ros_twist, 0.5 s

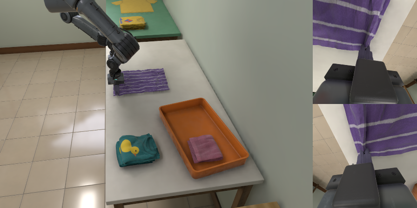R 188 -116 17, -2 0 -100, 100 0 -2, 3. L 195 124 17, -1 0 -100, -100 0 1, 2. Base. Camera 229 -1386 933, 12 77 -63, 99 -16 0

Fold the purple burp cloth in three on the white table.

right_twist: {linear: {x: 0.011, y: 0.000, z: 0.033}, angular: {x: 0.00, y: 0.06, z: 0.00}}
right_gripper: {position: 0.004}
left_twist: {linear: {x: 0.009, y: 0.000, z: 0.033}, angular: {x: 0.00, y: 0.08, z: 0.00}}
left_gripper: {position: 0.004}
cmd_vel: {linear: {x: 0.000, y: 0.000}, angular: {z: 0.000}}
